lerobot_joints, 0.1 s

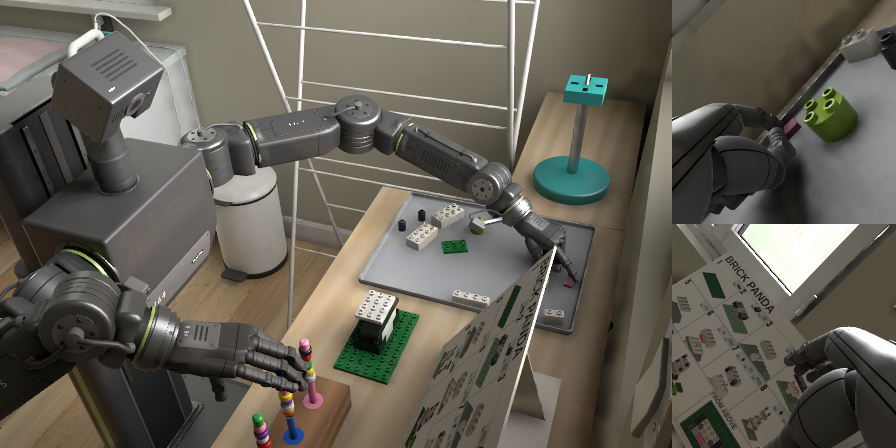R joints 147 78 -111 115 101 -62 17, 470 -280 286, 31 14 -94, 85 40 34, 81, tips 13 -10 103, 18 89 104, 3 90 105, -11 90 102, -24 88 86. L joints 90 49 -104 63 109 -21 -14, 717 324 -3, 31 -10 -94, -90 30 -33, 0, tips 28 -65 80, 24 -96 101, 5 -34 53, -8 -31 50, -18 -32 46. Torso joints 505. Base. Camera 771 -652 854, -36 70 -61, 91 40 -8
{"right_j1.pos": 147.4, "right_j2.pos": 77.7, "right_j3.pos": -110.8, "right_j4.pos": 114.9, "right_j5.pos": 101.2, "right_j6.pos": -61.6, "right_j7.pos": 16.8, "right_grip.pos": 100, "right_thumb_x.pos": 12.5, "right_thumb_y.pos": -10.4, "right_thumb_z.pos": 103.3, "right_index_x.pos": 17.7, "right_index_y.pos": 89.0, "right_index_z.pos": 104.3, "right_middle_x.pos": 3.3, "right_middle_y.pos": 89.6, "right_middle_z.pos": 105.3, "right_ring_x.pos": -10.5, "right_ring_y.pos": 89.9, "right_ring_z.pos": 102.2, "right_little_x.pos": -23.7, "right_little_y.pos": 87.8, "right_little_z.pos": 85.8, "left_j1.pos": 89.5, "left_j2.pos": 48.6, "left_j3.pos": -104.3, "left_j4.pos": 62.7, "left_j5.pos": 108.7, "left_j6.pos": -21.1, "left_j7.pos": -14.3, "left_grip.pos": 0, "left_thumb_x.pos": 27.6, "left_thumb_y.pos": -65.4, "left_thumb_z.pos": 79.7, "left_index_x.pos": 24.3, "left_index_y.pos": -95.9, "left_index_z.pos": 100.8, "left_middle_x.pos": 4.7, "left_middle_y.pos": -34.1, "left_middle_z.pos": 53.4, "left_ring_x.pos": -8.3, "left_ring_y.pos": -31.4, "left_ring_z.pos": 49.5, "left_little_x.pos": -18.2, "left_little_y.pos": -31.7, "left_little_z.pos": 46.1, "t1.pos": 505.2, "forward.pos": 0.0, "left.pos": 0.0, "turn_left.pos": 0.0}

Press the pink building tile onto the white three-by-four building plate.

{"right_j1.pos": 147.4, "right_j2.pos": 77.6, "right_j3.pos": -110.8, "right_j4.pos": 114.9, "right_j5.pos": 101.2, "right_j6.pos": -61.6, "right_j7.pos": 16.8, "right_grip.pos": 100, "right_thumb_x.pos": 12.5, "right_thumb_y.pos": -10.3, "right_thumb_z.pos": 103.3, "right_index_x.pos": 17.8, "right_index_y.pos": 89.0, "right_index_z.pos": 104.3, "right_middle_x.pos": 3.3, "right_middle_y.pos": 89.6, "right_middle_z.pos": 105.3, "right_ring_x.pos": -10.6, "right_ring_y.pos": 89.9, "right_ring_z.pos": 102.2, "right_little_x.pos": -23.7, "right_little_y.pos": 87.8, "right_little_z.pos": 85.8, "left_j1.pos": 89.8, "left_j2.pos": 49.3, "left_j3.pos": -104.9, "left_j4.pos": 63.9, "left_j5.pos": 108.0, "left_j6.pos": -20.9, "left_j7.pos": -13.4, "left_grip.pos": 0, "left_thumb_x.pos": 27.9, "left_thumb_y.pos": -65.8, "left_thumb_z.pos": 80.1, "left_index_x.pos": 24.3, "left_index_y.pos": -89.8, "left_index_z.pos": 103.4, "left_middle_x.pos": 4.8, "left_middle_y.pos": -34.1, "left_middle_z.pos": 53.3, "left_ring_x.pos": -8.5, "left_ring_y.pos": -31.1, "left_ring_z.pos": 49.0, "left_little_x.pos": -18.0, "left_little_y.pos": -31.8, "left_little_z.pos": 46.1, "t1.pos": 505.1, "forward.pos": -0.2, "left.pos": 0.1, "turn_left.pos": 0.0}
